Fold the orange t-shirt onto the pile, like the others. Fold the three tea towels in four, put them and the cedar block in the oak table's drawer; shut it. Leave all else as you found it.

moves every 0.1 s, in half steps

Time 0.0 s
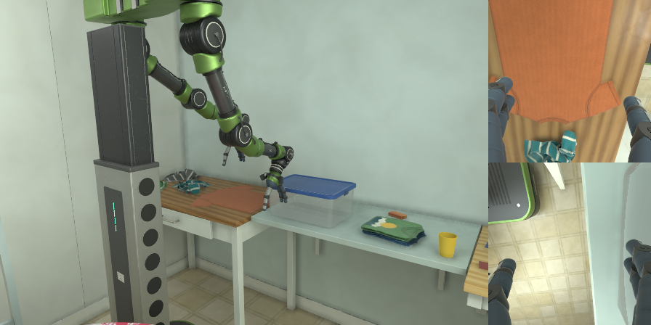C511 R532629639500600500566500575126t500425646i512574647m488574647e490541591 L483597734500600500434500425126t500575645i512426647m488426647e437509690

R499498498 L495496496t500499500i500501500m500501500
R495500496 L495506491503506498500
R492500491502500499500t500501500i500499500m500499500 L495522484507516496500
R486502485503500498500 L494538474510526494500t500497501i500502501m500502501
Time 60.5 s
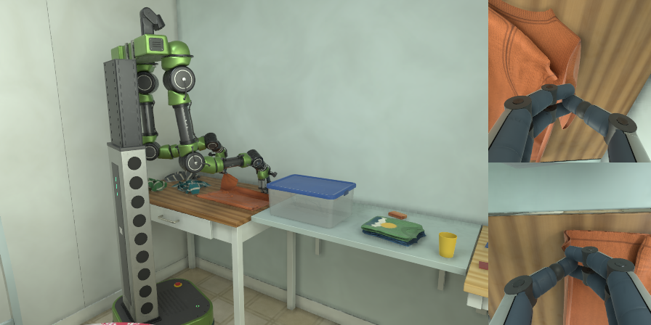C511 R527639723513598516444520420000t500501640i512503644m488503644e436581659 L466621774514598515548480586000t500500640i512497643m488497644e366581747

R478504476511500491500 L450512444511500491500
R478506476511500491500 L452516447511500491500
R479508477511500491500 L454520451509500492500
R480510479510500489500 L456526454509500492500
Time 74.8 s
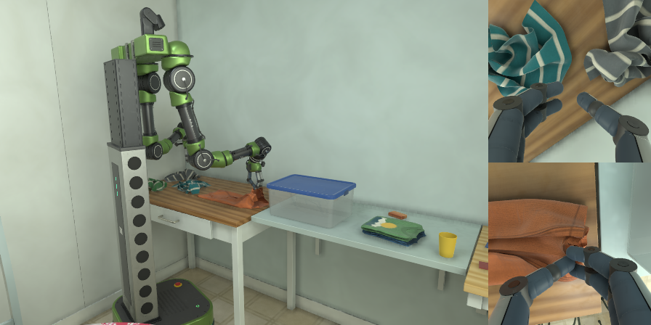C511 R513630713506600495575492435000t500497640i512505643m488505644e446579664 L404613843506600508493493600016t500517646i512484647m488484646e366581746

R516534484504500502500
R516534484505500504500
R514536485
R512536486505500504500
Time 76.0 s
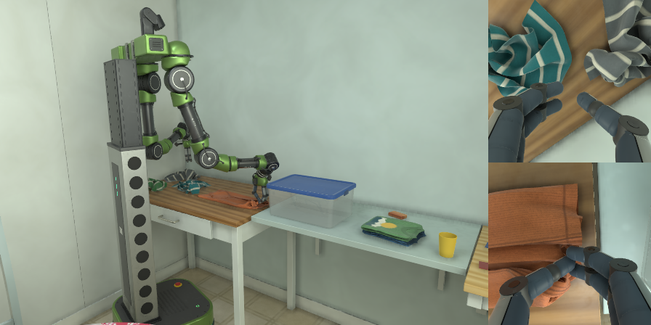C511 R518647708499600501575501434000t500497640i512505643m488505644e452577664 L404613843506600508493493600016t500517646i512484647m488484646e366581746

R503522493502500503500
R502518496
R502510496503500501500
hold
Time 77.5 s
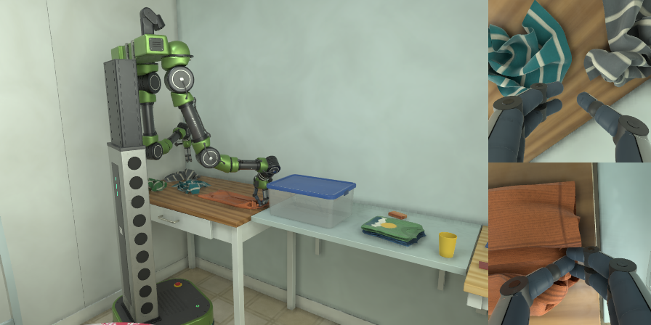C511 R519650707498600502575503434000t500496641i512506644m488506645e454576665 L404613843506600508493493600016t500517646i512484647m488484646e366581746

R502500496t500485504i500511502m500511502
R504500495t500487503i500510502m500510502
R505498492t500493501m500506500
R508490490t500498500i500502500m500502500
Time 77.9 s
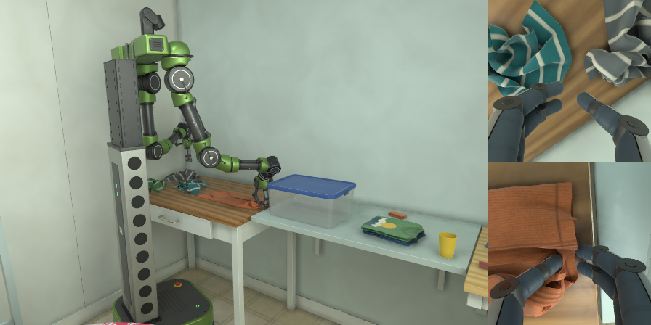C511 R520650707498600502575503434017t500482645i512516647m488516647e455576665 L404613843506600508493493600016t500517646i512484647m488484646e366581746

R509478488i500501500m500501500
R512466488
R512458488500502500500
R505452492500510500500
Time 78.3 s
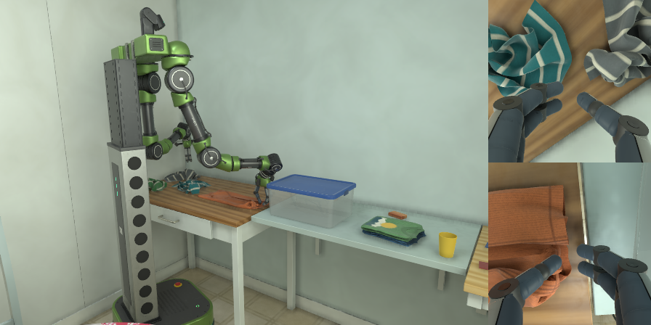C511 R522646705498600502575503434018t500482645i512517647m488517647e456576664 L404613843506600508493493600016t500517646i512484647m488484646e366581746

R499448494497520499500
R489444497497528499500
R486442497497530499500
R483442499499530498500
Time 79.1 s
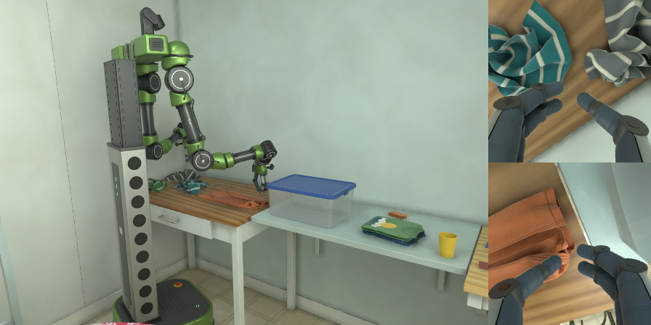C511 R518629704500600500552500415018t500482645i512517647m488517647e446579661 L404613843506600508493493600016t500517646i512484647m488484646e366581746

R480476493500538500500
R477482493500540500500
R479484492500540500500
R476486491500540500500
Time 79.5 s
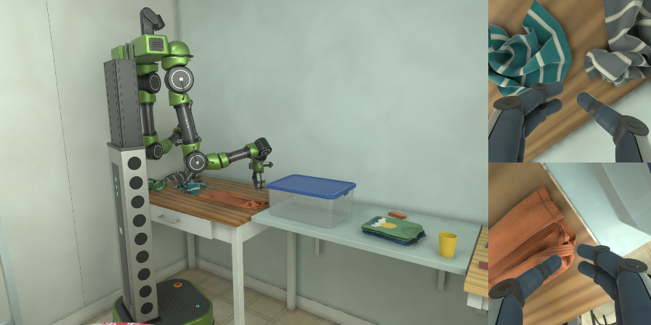C511 R515626703500600500532500405018t500482645i512517647m488517647e439580659 L404613843506600508493493600016t500517646i512484647m488484646e366581746

R476486491500540500500
R473488490500540500500
R473488490500540500500
R473490490500540500500
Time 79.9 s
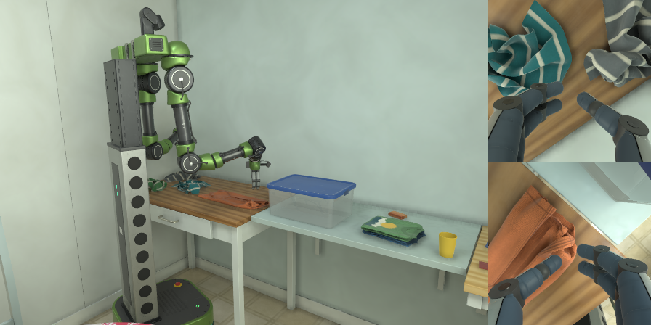C511 R511624702500600500510500400018t500482645i512517647m488517647e432581656 L404613843506600508493493600016t500517646i512484647m488484646e366581746

R472492489500542500500
R471494487500542500500
R473496486502538499500
R480498491502526499500
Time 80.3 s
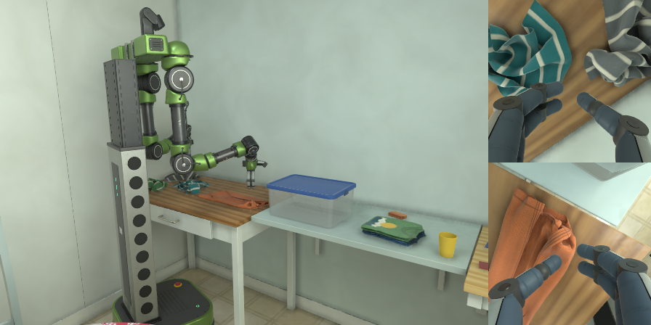C511 R506623700500600500486500401018t500482645i512517647m488517647e424581653 L404613843506600508493493600016t500517646i512484647m488484646e366581746

hold
hold
hold
R499500498500502500500t500499500i500501500m500501500 L502500496
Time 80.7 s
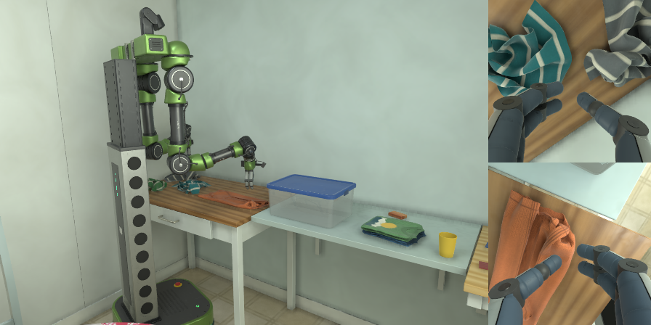C511 R505623699500600500481500402018t500482645i512517647m488517647e422581653 L404613843506600508493493600016t500517646i512484647m488484646e366581746

R502510499500508500500 L523500479500506500500
R505520501500516500500t500498500i500502500m500502500 L546502461498514501500t500499500
R509528504500522500500i500501500 L565502445497520502500
R509532504500526500500i500502500m500502500 L572504438498522504500i500501500
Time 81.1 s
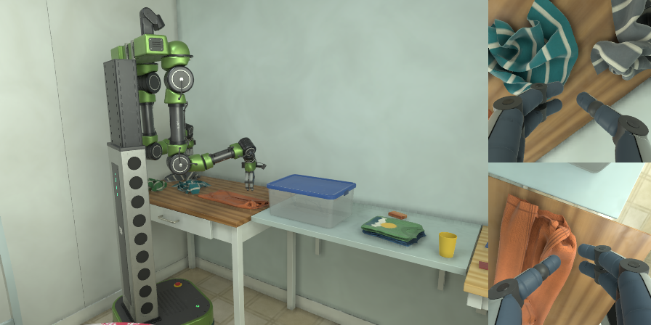C511 R506625700500600500474500404021t500480645i512518647m488518647e421581652 L410613838506600507499493600016t500517646i512484647m488484646e365581745

R510530506500526500500i500501500 L574506437498522504500m500501500
R509530504499526498500t500498500i500502500m500502500 L574506437498522504500
R509528504499526498500m500501500 L572506438495522503500
R508528502499526498500i500502500m500502500 L572508438495522503500t500499500i500501500
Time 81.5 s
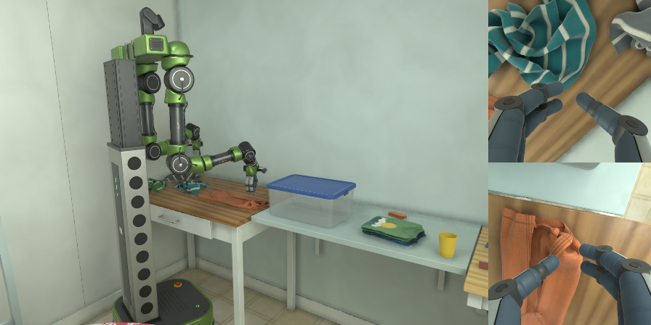C511 R508631701500600500460500409024t500479645i512520647m488520647e421581652 L422614828504600505512495599014t500517646i512485647m488485646e364581744

R507528503500526500500m500501500 L571508439495522503500
R507526503502526499500t500498500i500502500m500502500 L571510439497522502500
R504526502502526499500i500501500 L570510437498522504500
R504524502502526499500i500502500m500502500 L570510437498522504500
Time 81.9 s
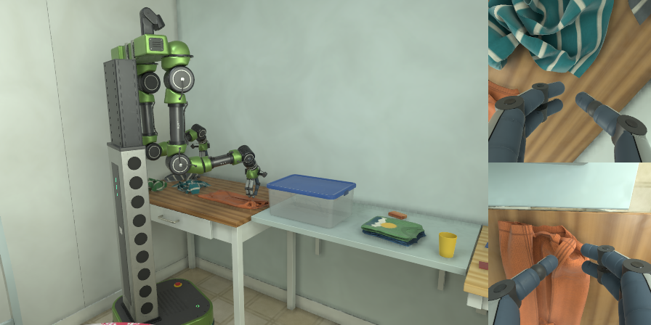C511 R509635701500600500446500416028t500477645i512522647m488522647e421581652 L434616818502600502524497597013t500516646i512486647m488485646e365581745

R503524501500526500500i500501500 L570510437496522505500
R503522501500524500500 L570510437495522503500t500499500i500501500
R500520500499518498500 L571510439497522502500m500501500
R497520499 L568512438497522499500m500499500
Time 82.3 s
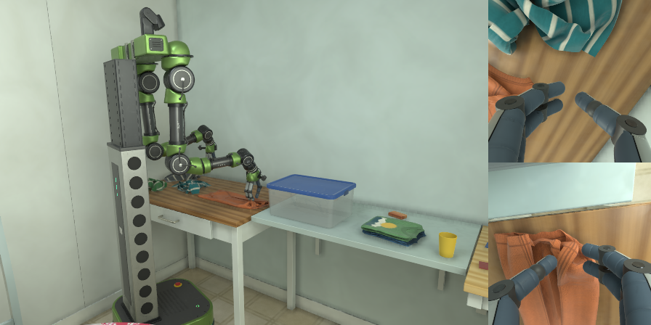C511 R510639702500600500435500424029t500476645i512523647m488523647e420581651 L446618808500600500536500593012t500515646i512486647m488485646e368581748

R497520499 L567512437499522498500m500502500
R499520498 L565514438499522498500m500499500
R499518498 L564514436500522500500t500496498i500503499m500503499
R499518498 L565516438500522500500t500499500i500501500m500499500
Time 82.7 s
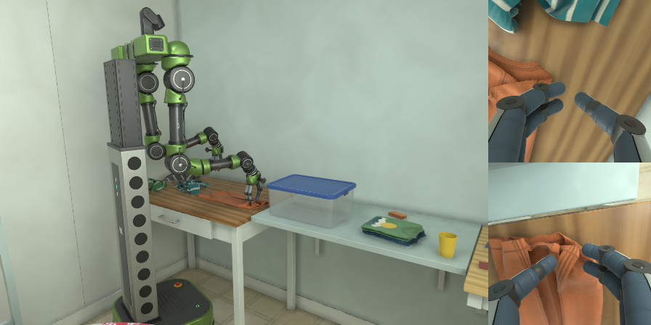C511 R510643701500600500434500425029t500476645i512523647m488523647e420581651 L457620798499600500548500588011t500514645i512487647m488486646e371581749

R500516500 L565518438499522498500t500496499i500503499m500503500
R497516499 L564520436499522498500t500500501i500500501m500502501
R497514499 L563520437499522498500t500496498i500504499m500504499
R497512499 L559518439499520498500t500501500i500499500m500501500
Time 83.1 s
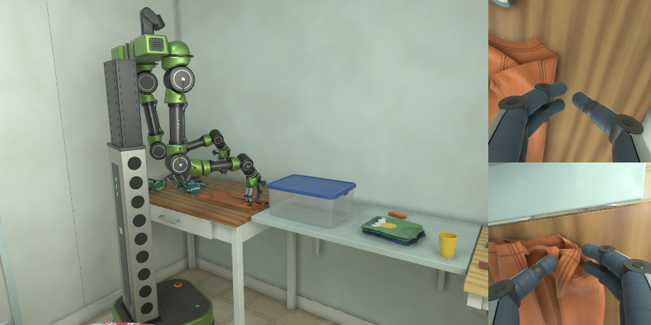C511 R510645701500600500434500425029t500476645i512523647m488523647e420581651 L467623789500600500557500582007t500512645i512488647m488488647e376581749

L542512456499514498500t500502501i500499500
R500504500 L522506475
hold
R497500499
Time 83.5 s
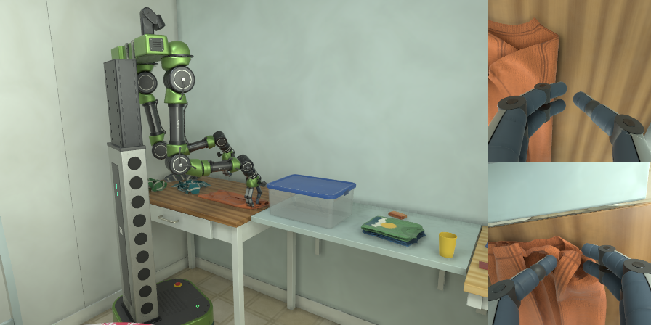C511 R510647701500600500434500425029t500476645i512523647m488523647e420581651 L474625782500600500563500578008t500513646i512488646m488489646e379580749

L497498499500500500500
hold
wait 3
R498498501 L497500502
hold
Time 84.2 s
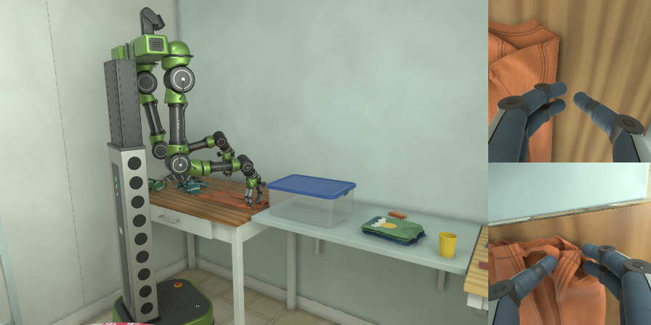C511 R510647701500600500434500425029t500476645i512523647m488523647e420581651 L474625782500600500563500578008t500513646i512488646m488489646e379580749

hold
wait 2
R497498502t500502499i500497499m500497499
Rt500509498i500492498m500492498
Rt500501500i500499500m500499500
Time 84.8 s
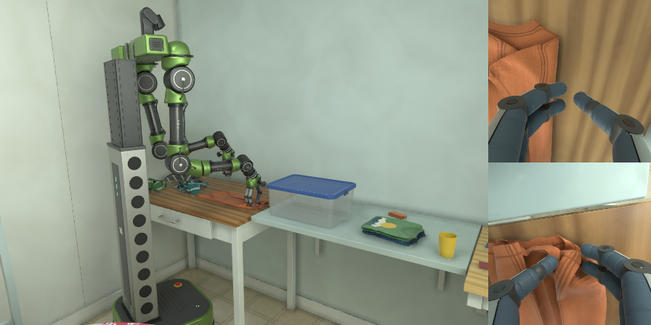C511 R510647702500600500434500425027t500477645i512522646m488522646e420581651 L473626782500600500563500578008t500513646i512488646m488489646e379580749

Rt500508497i500493498m500493498
Rt500516493i500487495m500486495
Rt500523490i500481493m500481493 L499498498
Rm500485494
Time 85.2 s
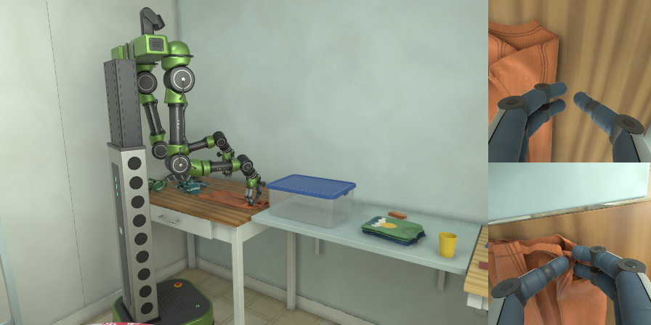C511 R510647702500600500434500425000t500494639i512508642m488508642e420581651 L473626782500600500563500578008t500513646i512488646m488489646e379580749

Rt500511496i500490497m500490497
Rt500510496i500492498m500489496
Rm500488496
Rt500511495i500492497m500487495
Ri500491497
Rt500512494i500491496m500486494
Rm500486494
Rt500513494i500491496
Rm500485494
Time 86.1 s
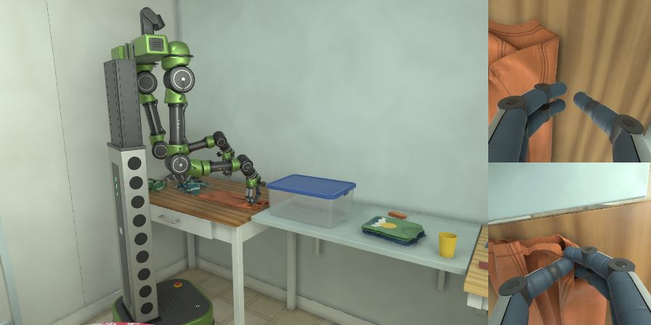C511 R510647702500600500434500425000t500497640i512502643m488508644e420581651 L474625782500600500563500578008t500513646i512488646m488489646e379580749

Rt500513493
R497498499t500514493i500490495m500484493 L501500495
R494494494500498500500t500514492i500489495 L526504470498504497500
R492490491500496500500 L556508441498508492500
R490488487500494500500m500483493 L580512419496512489500
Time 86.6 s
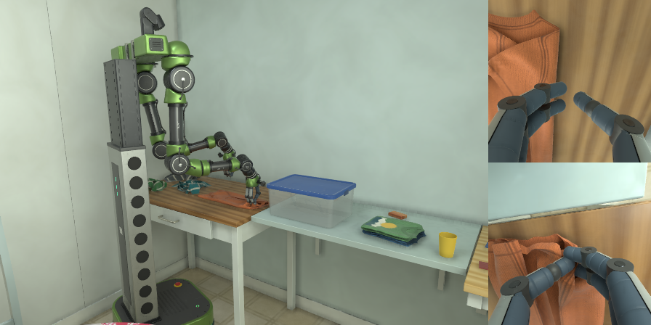C511 R509646701500600500435500424000t500497641i512502643m488507645e420581651 L477626778501600499564500576008t500513646i512488646m488489646e381580749

R491486485500494500500 L587514411496512489500
R490488483500494500500t500515492m500483492 L585516412494512490500
R490488483500494500500i500489494 L581516414494512490500
R488490484500494500500 L576516417495512487500
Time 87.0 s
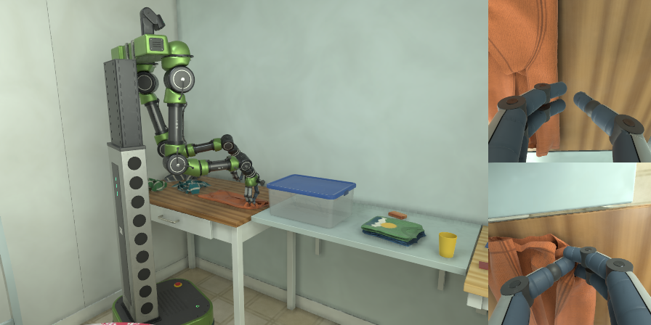C511 R508644699500600500437500422000t500497641i512502643m488507645e418581650 L492629764507600496569498572008t500513646i512488646m488489646e389578748

R488492484500494500500 L572516422495512487500
R485496483500494500500 L567518425495512487500
R485498483500494500500 L566518428495512487500
R487498482 L562522428496510489500
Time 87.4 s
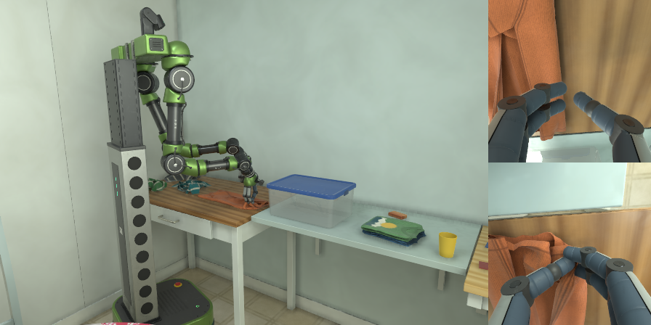C511 R506643696500600500440500420000t500497641i512502643m488507645e415580650 L504632751513599493574495567008t500513646i512488646m488489646e397576746

R487500482500496500500 L560524429496508489500
R486500480500496500500 L559524427494506490500
R483500480500494500500 L561526426494506490500
R483500480500494500500 L557526428495504491500
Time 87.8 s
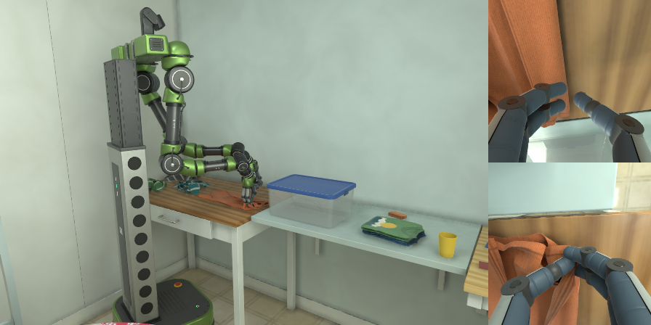C511 R504644693500600500442500418000t500497641i512502643m488507645e412580649 L514636739518598490576493564008t500513646i512488646m488489646e405573742

R484500481500494500500 L555528432497504490500
R488500484 L547528439497504490500
R487500487500496500500 L540528446496506489500
R489500490 L530526461496506489500
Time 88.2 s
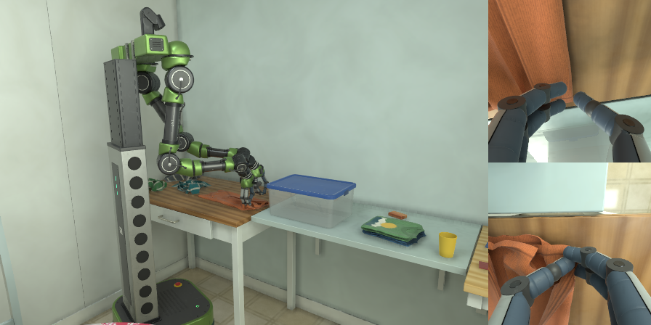C511 R502644690500600500445500417000t500497641i512502643m488507645e410579649 L523641729523596487578490562008t500513646i512488646m488488646e414568739

R490500492 L520522472497504490500
R493500492500498500500 L510520485
R493500492 L503518493498502497500
R494502494 L499520498
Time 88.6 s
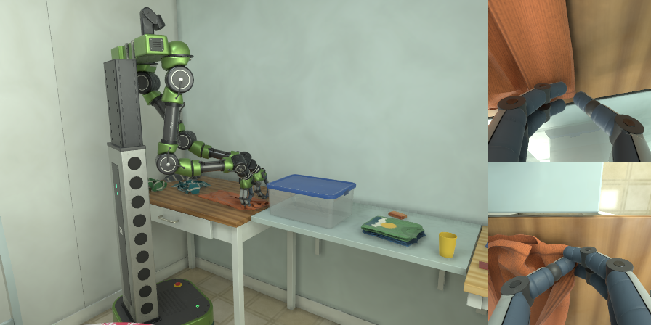C511 R501644689500600500446500416000t500497641i512502643m488507645e409579649 L526645725526595485578488561008t500513646i512488646m488488646e417566737

R494502494 L498520501
R495502496500498500500 L498518501
R494502494 L498516501
R494502494 L497514502
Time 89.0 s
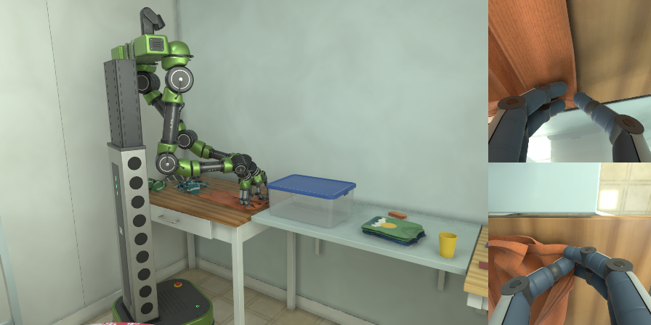C511 R500645688500600500446500416000t500497641i512502643m488507645e408579649 L526648725527595485579488561008t500513646i512488646m488488646e419564737

R492502495 L497512499
R492502495 L496508500
R491502493 L497506499
R492502491500498500500
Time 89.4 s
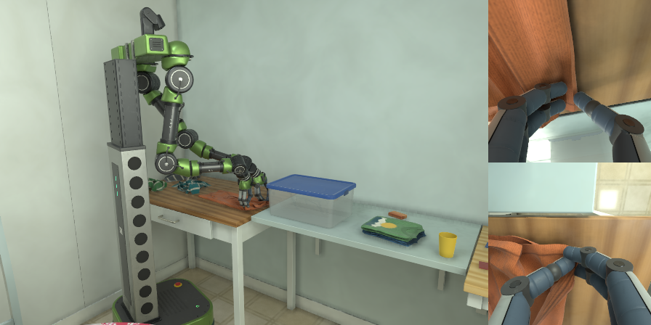C511 R499645687500600500446500416000t500497641i512502643m488507645e407579649 L526650725527595485579488561008t500513646i512489646m488489646e420564737

R491504489
R490504487500496500500
R487506487 Li500498501m500499500
R486506485499496498500
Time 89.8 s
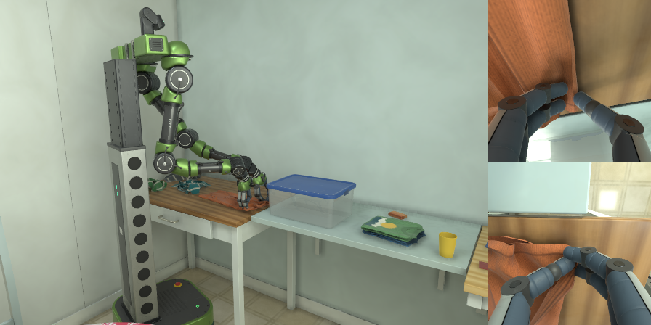C511 R498646685500600500448500415000t500497641i512502643m488507645e406579649 L526650725527595485579488561008t500513646i512489646m488489646e420563737

R485506483 Li500498502
R484506481500496500500 Li500497502m500499501
R483508480
R482508478500496500500
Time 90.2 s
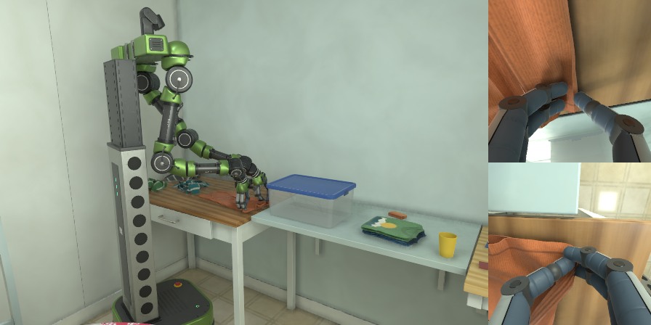C511 R496647682500600500449500414000t500497641i512502643m488507645e403578650 L526650725527595485579488561008t500513646i512489646m488488647e420563737

R481510476
R480508475 Li500496502
R479508477500498500500
R485506483
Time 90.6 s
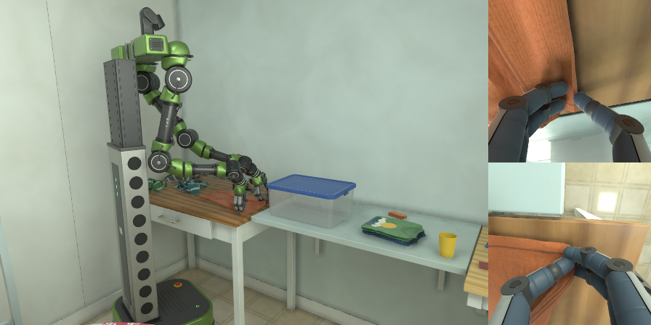C511 R493649678500600500450500413000t500497641i512502643m488507645e400577651 L526650725527595485579488561008t500513646i512489646m488488647e420563737

hold
Li500496502
Li500495502
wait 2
L497486502m500500499
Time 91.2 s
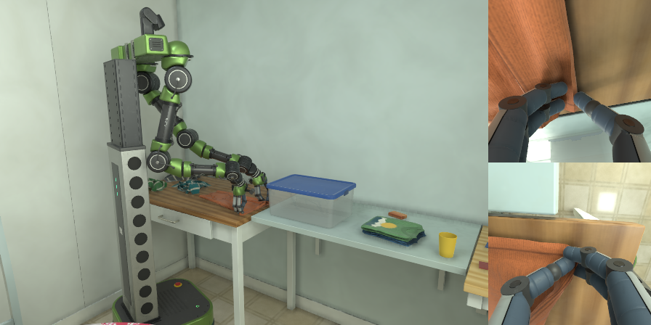C511 R492650677500600500451500413000t500497641i512502643m488507645e399577651 L526650725527595485579488561008t500513646i512489646m488488647e420563737

L497470502
L498458501
R498496501 L497454502i500499499m500499500
R499484503495500503500 L490458506501498506500t500501500i500502499
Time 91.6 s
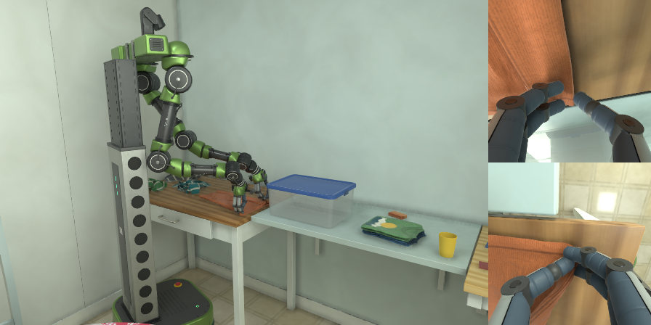C511 R492650677500600500451500413000t500497641i512502643m488507645e399577651 L526645725527595485579488561010t500513646i512485648m488488646e417566737

R504470507492500507500 L481462511503494512500t500502500i500501499m500498501
R509460511489498509500 L465468523503492517500i500501499
R512460516487500510500 L450470533504492519500i500499499m500498500
R514462520487500510500 L432472546505494520500t500501500
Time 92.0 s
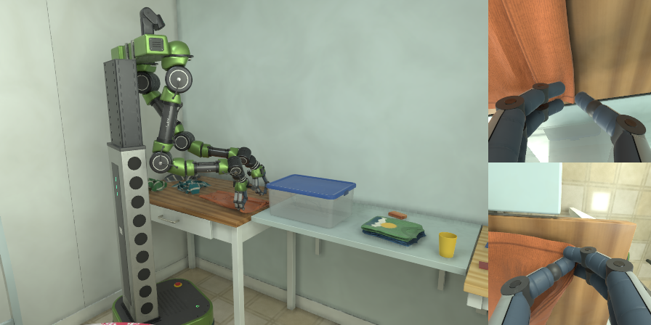C511 R494645678496600495451494413000t500497641i512502643m488507645e403578650 L522640728520597487577493563012t500515646i512486647m488486647e414568738

R517464525488500512500 L420472553505494520500t500502500i500498500m500498500
R521466527488500512500 L408474560503494521500
R522470529488500512500 L403476563503492521500t500502499i500498500m500498500
R523476531489500509500 L401480564503492521500t500501500
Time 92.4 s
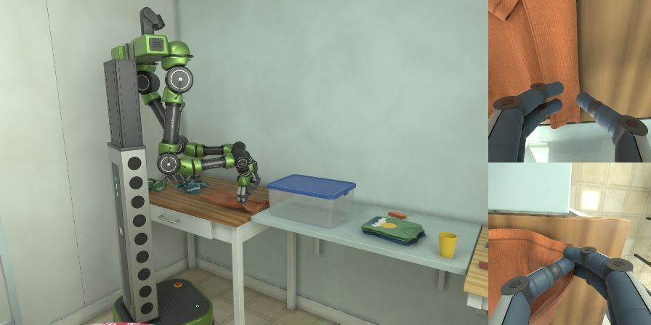C511 R497639682489599488452484414000t500497641i512502643m488507645e411580650 L508635737509599490575500566016t500517646i512484646m488484647e404573742

R526480531489500509500 L400482562505492520500t500502500i500498500m500498500
R528484532489500509500 L404486557505494520500m500498500
R528488535489500509500 L410492552505494520500t500502500i500498500m500498500
R528492535489500509500 L414498547501494518500
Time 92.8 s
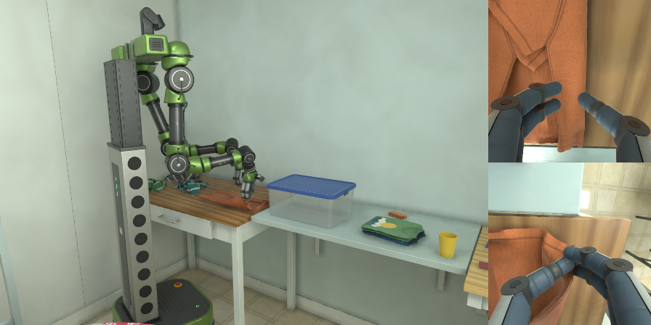C511 R501637687484597482453476415000t500497641i512502643m488507645e421581652 L492633747498600493572506569020t500519646i512482646m488482647e394577745

R527496533491500508500 L415504541497494514500m500499500
R526500531492500510500 L410512537493494511500t500501500i500499500m500499500
R526502531491500508500 L407518532492494510500t500501500i500499500m500499500
R525506530491500508500 L405526529492494510500t500501500m500499500
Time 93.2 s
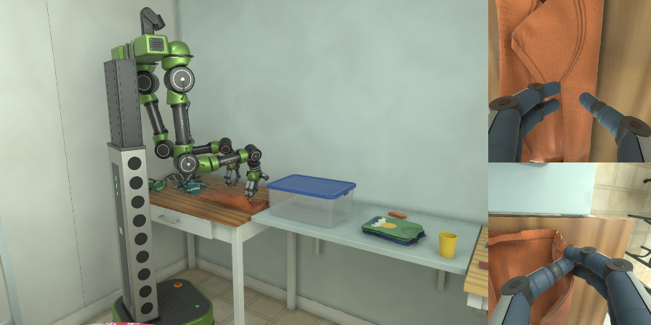C511 R506637692479595477454469416000t500497641i512502643m488507645e430581656 L478635754491599490569513571022t500520646i512481646m488481647e384579747

R524508528491500508500 L407530528492496510500t500501500i500499500m500498500
R523512526491500508500 L414532524492496510500t500501500i500499500m500499500
R520514525491500508500 L425532519492496510500t500501500i500498500m500499500
R519516524492500507500 L443530513492496510500t500501500i500499500m500499500
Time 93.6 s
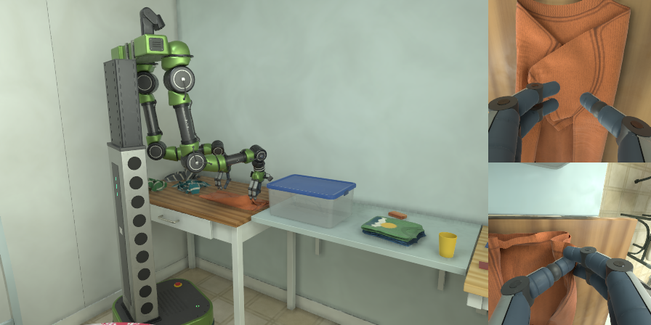C511 R510638697475592471456463418000t500497641i512502643m488507645e439580660 L463640758486598485566521572024t500521646i512480647m488480647e373581747

R518516522492500507500 L460526510491496508500
R516518519492500507500 L475522505
R512518516492500507500 L488520503
R511520514492500507500 L496518500
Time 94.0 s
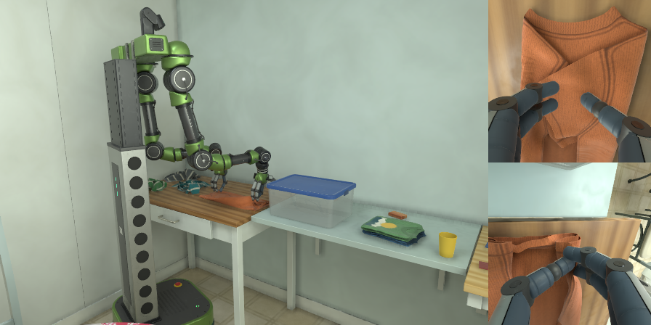C511 R513642700471590467458457420000t500497641i512502643m488507645e445579664 L458644759483597480564526572026t500522646i512479647m488479647e370581747

R510520513494500506500 L497518499
R509522511494500506500 L497516499
R505522509494500506500 L497514499
R504522507492500507500 L497514499
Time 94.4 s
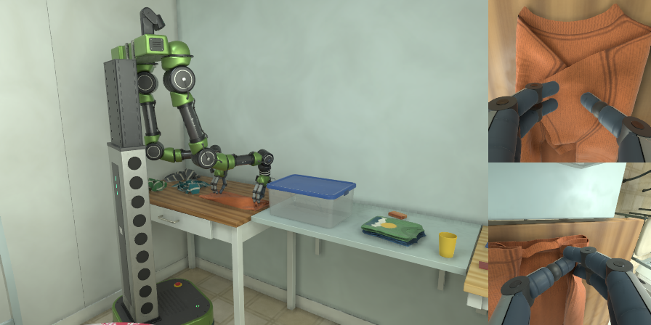C511 R514645702468588464459453422000t500497641i512502643m488507645e450577667 L458646759483597480564526572026t500522646i512479647m488479647e370581747

R503522505492500507500 L499514498
R502520503493500504500 L500512500
R502518503495500503500 L500510500
R500512500497500502500
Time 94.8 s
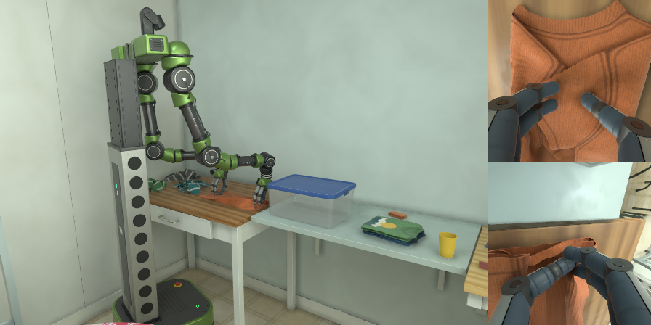C511 R515649703464585460461448424000t500497641i512502643m488507645e454576670 L458649759483597480564526572025t500522646i512479647m488479647e371581747

R500506500
hold
Lt500502500
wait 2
R496498498
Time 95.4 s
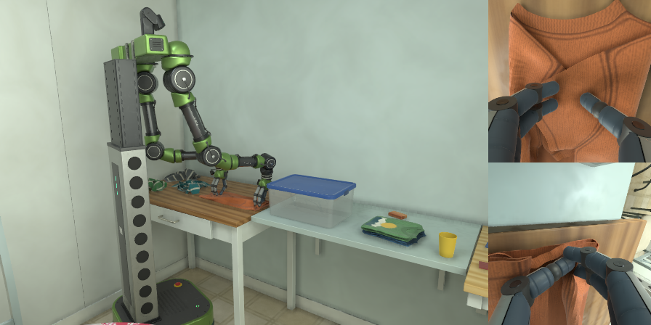C511 R515650703464584460461447424000t500497641i512502643m488507645e455576670 L458649759483597481564526572025t500521645i512479647m488479647e371581747

R495498496t500512494i500491496m500486494 Lt500502501
R494496494t500502500i500501500m500495498
R497496495t500490504i500510503m500505501 Lt500503501
R497496495t500488504i500512503m500507501
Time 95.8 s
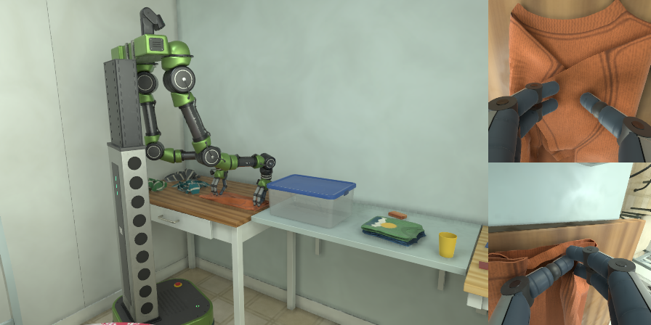C511 R515649702464584460461447424000t500493643i512507645m488509646e454576670 L458649759483597481564526572025t500521645i512479647m488479647e371581747

R498496497t500487504i500509502m500507501
Rt500491502i500507501m500507501 Lt500503501
R499494498t500496500m500504500
R501494502508500493500m500502500
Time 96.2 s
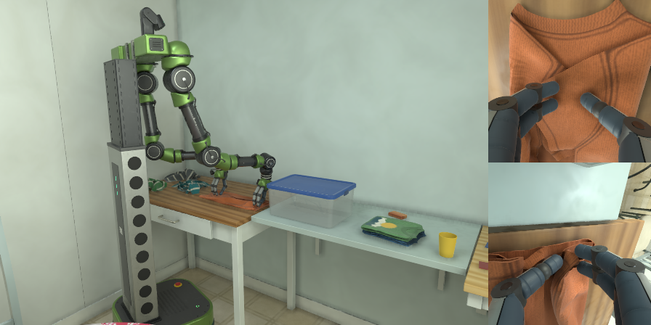C511 R515649702464584460461447424015t500483645i512515646m488516647e454576669 L458649759483597481564526572025t500522645i512479647m488479647e371581747

R502494503517500485500
R505494509524500478500
R509494511528500476500
R511492514528500476500
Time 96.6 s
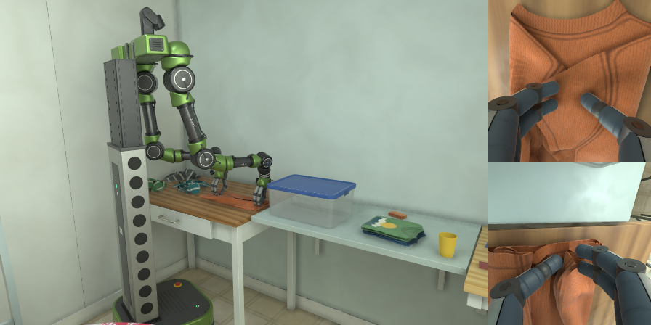C511 R516648703474592471456462418016t500483645i512516646m488516646e448578666 L458649759483597481564526572026t500522645i512479647m488479647e371581747

R514490515526500477500 Lt500503501
R513484518520500483500 L500492500
R511478519 L498482501
R509470518 L498470501t500503501
